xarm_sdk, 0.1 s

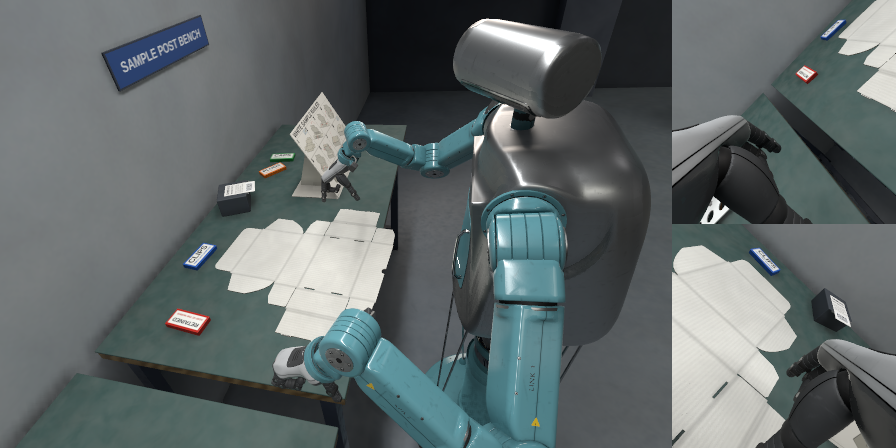R 521 -237 927, -17 0 -98, 98 -3 -17, 72, tips 15 -12 123, 16 105 124, 6 44 79. L 389 413 971, 0 0 -100, -100 0 0, 72, tips 15 12 123, 16 -106 124, 6 -43 74. Base. Camera 171 713 1604, 29 -74 -61, -95 -29 -10
right.set_servo_cartesian([521.2, -236.9, 927.4, -170.0, 0.2, 88.1])
right.set_gripper_position(637)
right.move_thumb(15.2, -12.2, 123.0)
right.move_index(15.6, 105.1, 123.9)
right.move_middle(6.2, 44.3, 79.3)
left.set_servo_cartesian([388.6, 413.4, 970.6, -180.0, 0.0, -90.0])
left.set_gripper_position(635)
left.move_thumb(15.2, 12.3, 123.0)
left.move_index(15.5, -105.5, 123.8)
left.move_middle(6.2, -43.3, 74.4)
base.move(0.0, 0.0, 0.0)

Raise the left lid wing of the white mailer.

right.set_gripper_position(633)
right.move_thumb(15.0, -12.0, 123.1)
right.move_index(15.7, 105.7, 124.2)
right.move_middle(5.8, 43.3, 75.0)
left.set_gripper_position(633)
left.move_thumb(15.1, 11.9, 123.1)
left.move_index(15.7, -105.6, 124.2)
left.move_middle(5.8, -43.4, 75.1)
